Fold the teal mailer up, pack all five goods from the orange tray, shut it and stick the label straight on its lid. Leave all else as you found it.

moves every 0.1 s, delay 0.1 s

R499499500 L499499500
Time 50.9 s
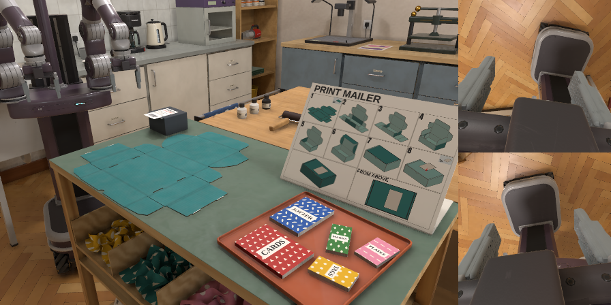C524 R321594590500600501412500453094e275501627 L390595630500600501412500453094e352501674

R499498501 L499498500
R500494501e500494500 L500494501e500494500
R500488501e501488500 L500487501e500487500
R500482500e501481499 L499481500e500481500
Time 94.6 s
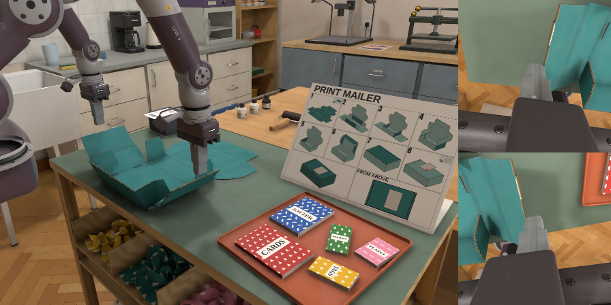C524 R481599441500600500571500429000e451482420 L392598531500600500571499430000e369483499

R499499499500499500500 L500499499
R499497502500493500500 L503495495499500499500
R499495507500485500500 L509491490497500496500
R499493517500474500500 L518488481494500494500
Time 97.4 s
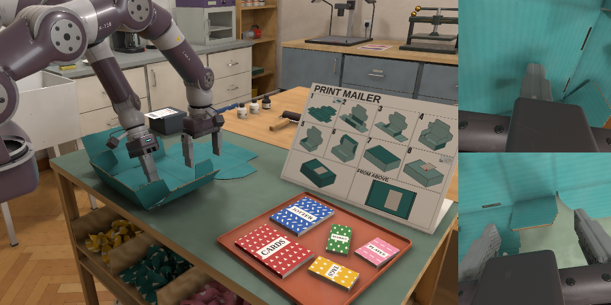C524 R480612484500600500571500571094e448507444 L444626481529591470564458436000e398512483

R494516495 L499509500
R493508494 L498506500
R493501494 L498507500
R493494494
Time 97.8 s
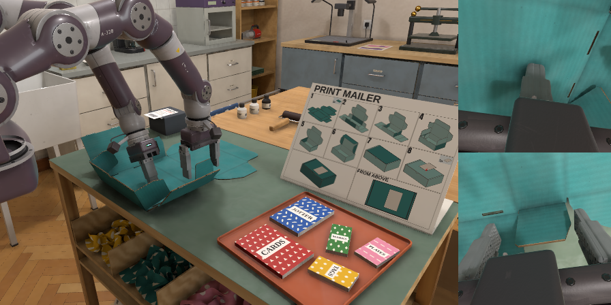C524 R477619482500600500571500571094e448509445 L444629481530591470564457436000e399515484

R491491491
R489488489499500501500
R486487486497499503500
R484487483496497504500 L498506500501500500500
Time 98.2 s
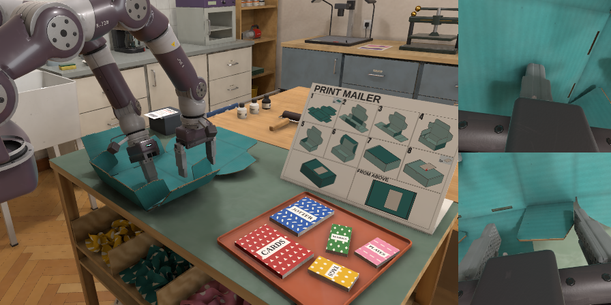C524 R474615479501600501570499571094e447503443 L444629481530590469564457436000e399515484

R481489480495496505500
R479492477495495505500
R478496476494495505500
R478500476494496505500
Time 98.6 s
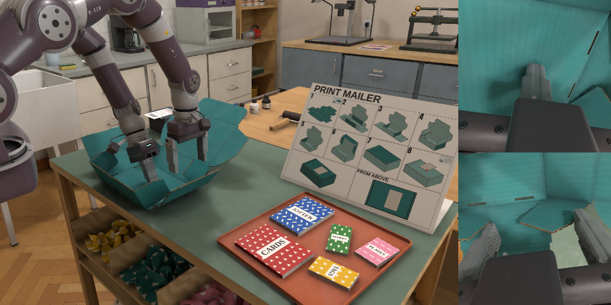C524 R469610473497600497567504575094e445497441 L444629481531590470564457436000e399515484

R479503477493497506500
R482505481493498505500
R486507485495499504500
R491507491498500502500
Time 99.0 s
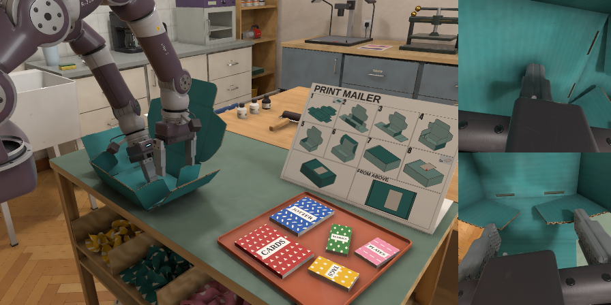C524 R461609464493599490562512577094e443494439 L444629481531590470564457436000e399515484

R496506496500500500500
R498506498501500499500
R498506500501501499500
R499506501501502500500
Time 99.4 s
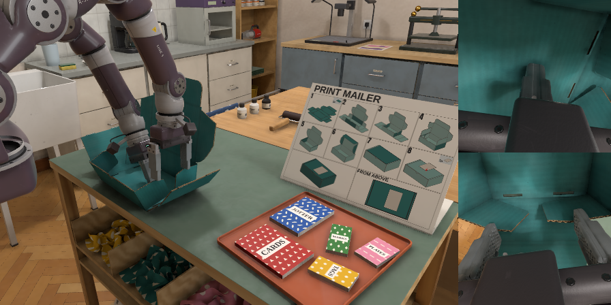C524 R459610463495600493563509577094e442493439 L444629481531590470564457436000e399515484

R499506503500503500495
R500507504500503500500
R500508504501503500487
R500508503501503500500
